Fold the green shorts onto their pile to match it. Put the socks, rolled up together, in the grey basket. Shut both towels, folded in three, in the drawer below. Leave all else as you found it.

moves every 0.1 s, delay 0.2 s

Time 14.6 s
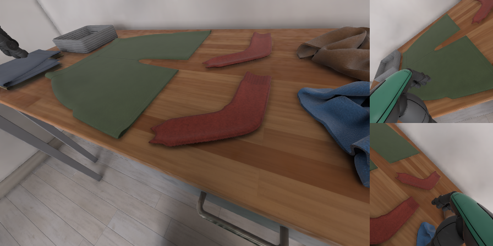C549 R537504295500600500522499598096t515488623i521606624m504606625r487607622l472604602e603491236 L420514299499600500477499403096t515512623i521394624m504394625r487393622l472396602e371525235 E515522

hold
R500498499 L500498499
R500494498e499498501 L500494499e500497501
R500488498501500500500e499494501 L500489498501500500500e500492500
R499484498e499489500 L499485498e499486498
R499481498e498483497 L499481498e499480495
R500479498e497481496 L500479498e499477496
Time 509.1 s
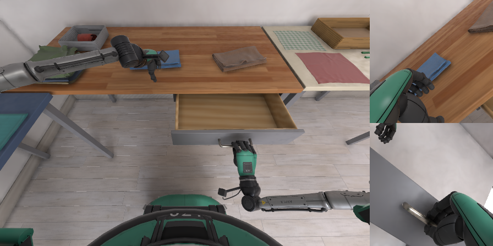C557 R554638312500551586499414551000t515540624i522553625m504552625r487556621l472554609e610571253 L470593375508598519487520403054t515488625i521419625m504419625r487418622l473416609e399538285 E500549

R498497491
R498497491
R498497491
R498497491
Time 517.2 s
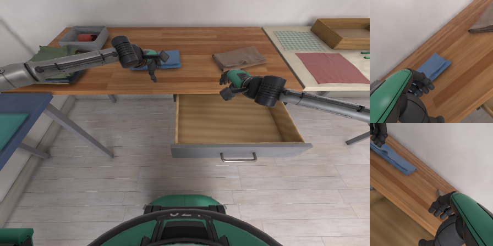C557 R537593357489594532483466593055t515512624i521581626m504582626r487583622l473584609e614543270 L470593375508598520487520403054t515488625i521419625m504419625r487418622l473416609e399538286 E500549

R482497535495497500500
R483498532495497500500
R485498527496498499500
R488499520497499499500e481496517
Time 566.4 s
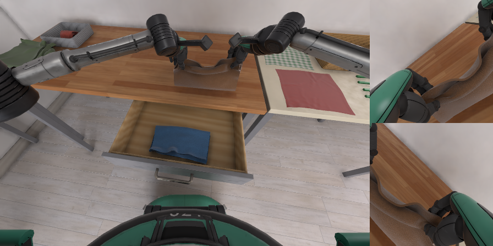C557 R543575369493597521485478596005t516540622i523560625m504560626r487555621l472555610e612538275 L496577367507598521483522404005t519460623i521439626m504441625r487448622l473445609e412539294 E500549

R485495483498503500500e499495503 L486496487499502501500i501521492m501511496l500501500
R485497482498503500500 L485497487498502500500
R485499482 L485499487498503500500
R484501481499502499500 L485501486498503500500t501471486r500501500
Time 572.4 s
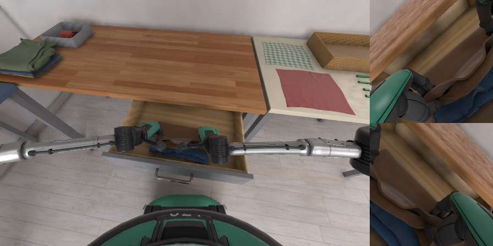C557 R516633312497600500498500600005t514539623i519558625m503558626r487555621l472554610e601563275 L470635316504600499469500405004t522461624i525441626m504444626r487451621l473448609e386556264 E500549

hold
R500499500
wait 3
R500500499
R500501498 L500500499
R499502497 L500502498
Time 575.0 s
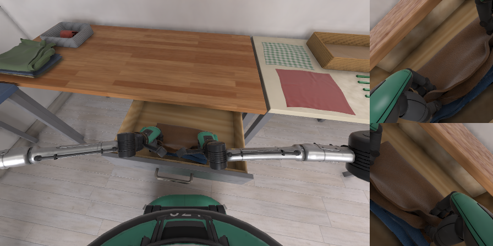C557 R516638309497600499498501600005t514539623i519558625m503558626r487555621l472554610e600565274 L470640313502600497470498405004t522461624i525441626m504444626r487451621l473448609e387558263 E500549

R499499497499500500500t501496501i501501500m500501500r500505500l499507500 L499499496499500500500t495503500i500502499m500498500r500492500l500493500
R499499496499501500500t500490501i501507500m500507500r500510500l500509500 L499499496t495508500i499497499m500493500r500492500l500491500
R499498496499501500500t500494501i500503500m500503500r500504500l500505500e500497502 L499498497499501500500t496505500i499499499m500496500l500496500
R500498496499500500500t500490500i500508500m500507500r500507500l501508500 L500498496t496509499i499494499m500490499r500491500l500492500
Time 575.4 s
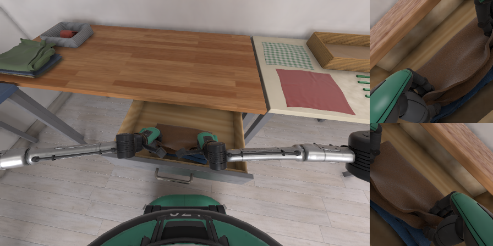C557 R516638308497600497498503600011t515534624i521560626m504560625r488560621l472561610e600565274 L469639311503600496470497405010t517465624i522439626m504441625r488443621l472440609e386558262 E500549

R500498497t500499500i500501500m500502500r500500501l500502500 L500498496499500500500t497504500i500498500m500497500r500496500l500497500
R500499496499500500500t500495500i500506500m500506500r500505500l500507500 L499498496t500507500i500493500m500494501r500493500l500493500
R499498496499500500500t500499500i500501500m500502500r500502500l500502500 L499498497499500501500t501502500i500494499m500498500l500496500
R499497496499500500500t500494500i500506500m500506500r500507500l500507500 L500498496t502505500i500491499m500494500r500492500l500493500
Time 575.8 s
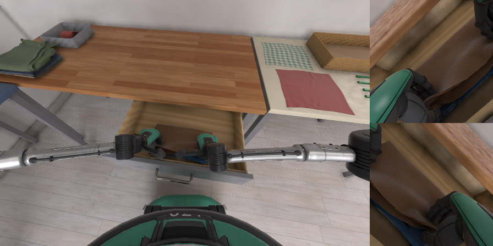C557 R515637306497600496499504600025t515527625i521567626m504567625r488567622l472568610e600565274 L469639310503600495470496405026t513474624i521433625m504433625r487434621l472432609e385557262 E500549

R499497497499500500500t500499500i500501500m500501500r500502500l500501500 L500498496499500500500t501501500i500498500m500498500r500497500l500497500
R499498497499500500500t500495500i500505500m500505500r500505500l500506500 L500497497499500500500t501505500i500497501m500495500r500495500l500494500
R499497497499500500500t500499500i500501500m500501500r500501500l500501499 L500497497l500496500
R500497497499500500500t500495500i500505500m500505500r500505500l500505499 L500497497499500500500t500505500i500497500m500495500r500495500l500495500
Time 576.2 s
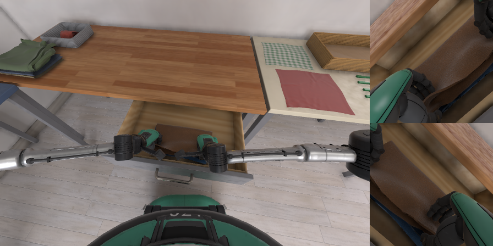C557 R515636304497600494499506600033t515523625i521571626m504571625r487572622l472573610e600565274 L469638308502600493470494405035t515478624i521427625m504428625r487428621l472426610e385557261 E500549

R500497498499500500500t500496500i500504500m500504500 L499497497t500503500
hold
hold
hold
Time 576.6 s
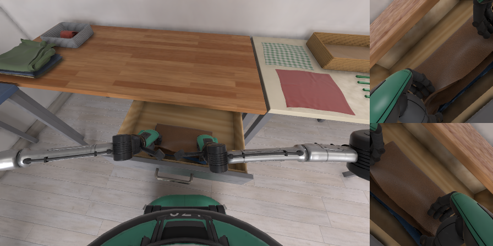C557 R515635303497600493499507600044t515518625i521576626m504576626r487577622l472578609e600565274 L469637307502600492470493405044t515482624i521424625m504424625r487423621l472421610e385556261 E500549

hold
R500495499 L500495500
R500489499501500500500 L501489500
R501482500502500500500 L501482500501500500500
R501477500502500500500 L500477501502500500500
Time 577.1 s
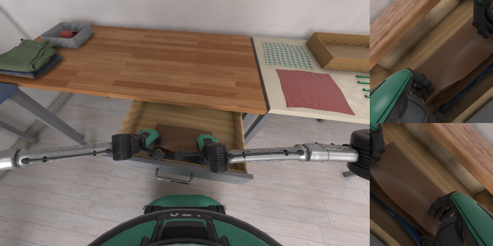C557 R515634303497600493499507600044t515518625i521576626m504576626r487577622l472578609e601565274 L469636307502600492470493405044t515482624i521424625m504424625r487423621l472421610e384556261 E500549

R502472502504500500500e506489503 L499471504504500499500e493487498
R505468505506500500500 L497467508506500499500e492484496
R508468509506500500500 L495467510506500498500
R509470511506500500500 L494469512506500498500m500501500
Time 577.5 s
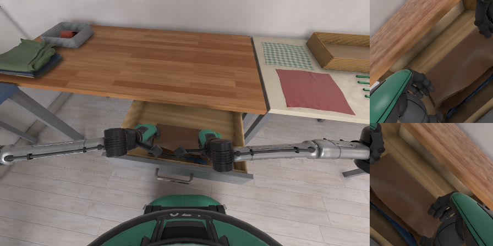C557 R516621304496600500499500600044t515518625i521576626m504576626r487577622l472578609e604560275 L468623309503600498470499405044t515482624i521424625m504423625r487423621l472421610e381550259 E500549

R510473511505499500500 L493476510507499498500
R512476511505498500500 L492481507509498498500t500499500i500499500r500501500l500501500
R514479513505498500500 L490485505511496498500i500501500
R515479513504497499500 L488487505512495499500m500501500
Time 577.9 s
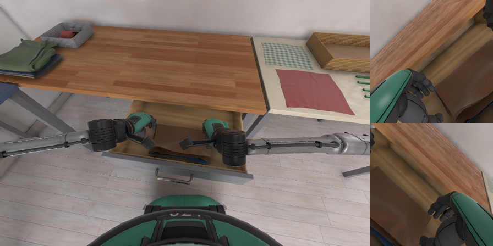C557 R521610309496600508497492600044t515518625i521576626m504576626r487577622l472578609e609554272 L465612314506599509471511405043t515482624i521424625m504424625r487423621l472421610e378546255 E500549

R517480514504497499500 L487488505513495499500t500496500i500502500r500501500l500501500
R519481514504497500500 L485489505513495499500t500499500r500501500
R522482515504497500500 L484490504512495498500t500497500m500501500
R523483516504497500500 L483491504512495498500t501494499i500503500m500503499r500501500l500501500
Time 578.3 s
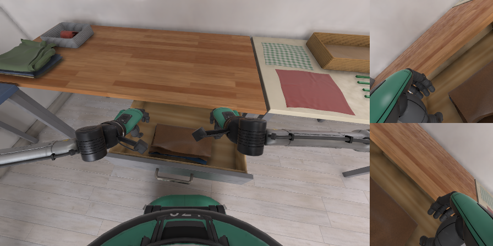C557 R528601316496599514493486599044t515518625i521576626m504576626r487577622l472578609e616547267 L460607317506596528479529407040t515480624i521425625m504425625r487424621l472422610e375544248 E500549

R525484517504497500500 L482492504513495498500t500499500i500500501m500501500r500501500
R527485518503497500500 L481494504513495499500t500496500i500502500m500502500r500502500l500502500
R528487519504497500500 L479495504513495499500t500503500i500501500m500500501
R529489519504497500500 L478496504512495499500t500501500
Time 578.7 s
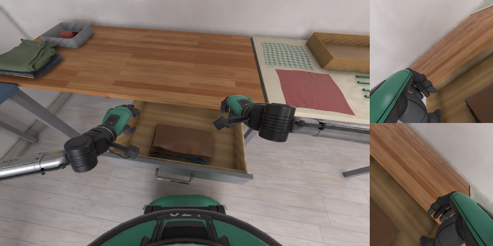C557 R538594323496598519488481597044t515518625i521576626m504576626r487577622l472578609e622540257 L452603320506589546487546412035t515477624i521426626m504427625r487426621l472424610e373541242 E500549

R529492518504497500500 L479497503511495499500t500503500
R526494516503498500500 L481499502510496499500
R520496512502499500500 L485500501508497499500
R514497508502499500500 L489500501505498499500
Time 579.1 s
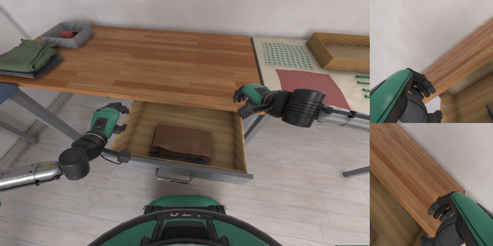C557 R550591331495597524484476596044t515518625i521576626m504576626r487577622l472578609e626535247 L443602321504580560494560420036t515479624i521428625m504427626r487427621l472425610e372539237 E500549

R507499505
R502500502 L499500500501500500500
R500500500
hold
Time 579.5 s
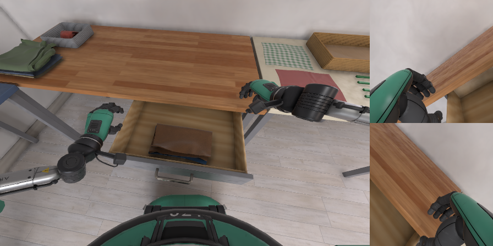C557 R554590334495597526483474595044t515518625i521576626m504576626r487577622l472578609e627534245 L440602322503577564496564423037t515479624i521428625m504427626r487427621l472425610e372538236 E500549

L500499500
hold
B500499500
B497495497
B491488493
R502499499500500500500 B485481488
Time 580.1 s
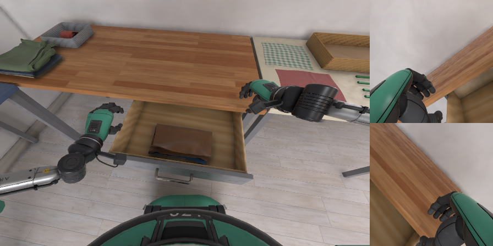C557 R554590333495597525483474595044t515518625i521576626m504576626r487577622l472578609e627534244 L440602322503577564496564423037t515479624i521428625m504427626r487427621l472425610e373538236 E500549

B480474483
B475468479
B472464477
R501500499 B471463476
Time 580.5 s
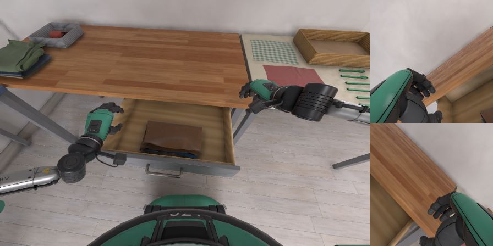C557 R554590333496597525483474595044t515518625i521576626m504576626r487577622l472578609e625534247 L440602322503577564495564423037t515479624i521428625m504427626r487427621l472425610e371538237 E500549

B471463476
B473465477
B476469480
B481475484
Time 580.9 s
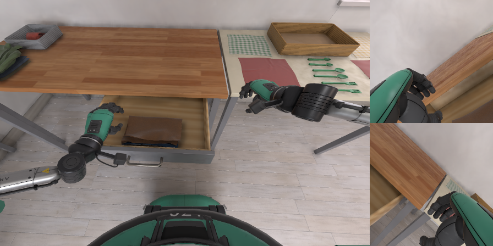C557 R554590334495597526483474595044t515518625i521576626m504576626r487577622l472578609e626535245 L440601322503577564495564423037t515479624i521428625m504427626r487427621l472425610e372538237 E500549

B486483488
B493491494
hold
hold
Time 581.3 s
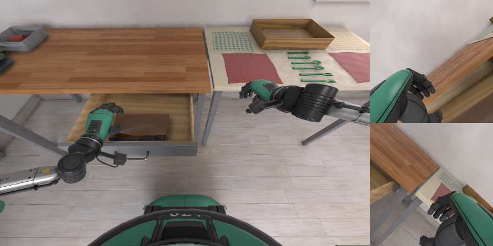C556 R553590334495597526483474595044t515518625i521576626m504576626r487577622l472578609e626535246 L440601322503577564495564423037t515479624i521428625m504427626r487427621l472425610e371538237 E500549

hold
hold
hold
hold
